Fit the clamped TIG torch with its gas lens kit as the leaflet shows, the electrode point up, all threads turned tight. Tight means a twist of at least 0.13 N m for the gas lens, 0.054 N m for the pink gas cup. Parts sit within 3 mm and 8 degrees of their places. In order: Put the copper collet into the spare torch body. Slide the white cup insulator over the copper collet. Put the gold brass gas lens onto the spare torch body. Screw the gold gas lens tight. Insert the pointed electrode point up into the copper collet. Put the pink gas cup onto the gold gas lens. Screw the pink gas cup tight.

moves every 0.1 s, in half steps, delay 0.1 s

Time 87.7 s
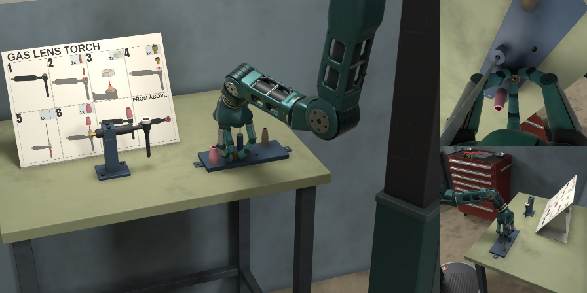C527 R508715662501600504535504406016t500485653i515509654m485509654e559659596

R500500500t500509494i486492492m514492492
R500490500500498500500t500513492i482490488m518490488
R497474499500496500500i482490489m517490489
R491456499500494500500m517491490
R478440499500490500500t500511495
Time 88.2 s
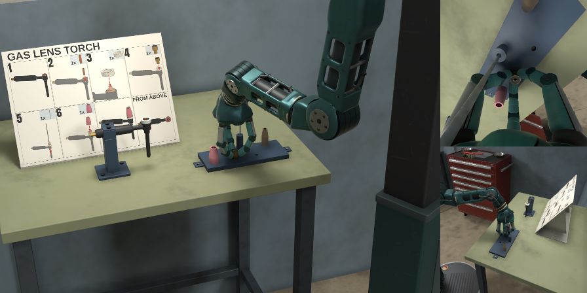C527 R508713662501600504536503407013t500487652i515509652m487508652e559659596

R459434498500484500500
R439432496500480500500
R424436495498480501500
R418442495498480501500
R416448496500480500500
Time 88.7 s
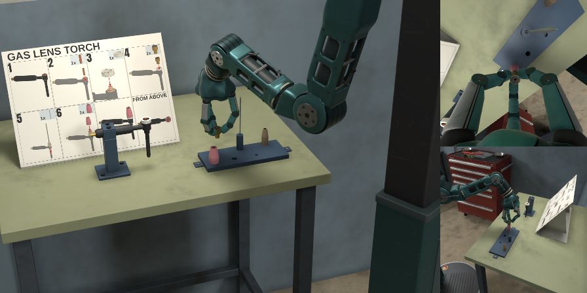C527 R495696662500600505550504413013t500487652i515509652m487508652e551657602

R414452497500480500500
R411456495500482500500i483491490m517492490
R409460496500482500500i483491490m517492490
R416464498498482501500i482491490m517492490
R425468497499484503500i482491490m517492490
